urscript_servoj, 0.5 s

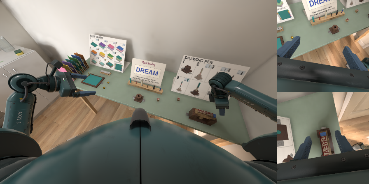R joints 31 65 -45 108 -134 113 141, 351 -457 183, -19 -51 -84, -94 35 0, 60. L joints -2 36 18 126 -107 83 -38, 419 264 294, 53 -57 -63, -79 -59 -13, 110. Torso joints 508. Base. Camera 104 1 648, 61 1 -79, 1 -100 0
servoj([0.5376, 1.1389, -0.7933, 1.8871, -2.3348, 1.9668, 2.4683]) # right
rq_move(115) # right
servoj([-0.0268, 0.6214, 0.3079, 2.2077, -1.8735, 1.4479, -0.6660]) # left
rq_move(0) # left
set_torso([0.508])
set_base([0.000, 0.000, 0.0000])

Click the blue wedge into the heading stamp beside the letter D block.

servoj([1.0574, 1.1376, -1.2946, 1.9768, -2.0717, 2.0127, 2.7097]) # right
set_base([0.000, 0.000, -0.0004])
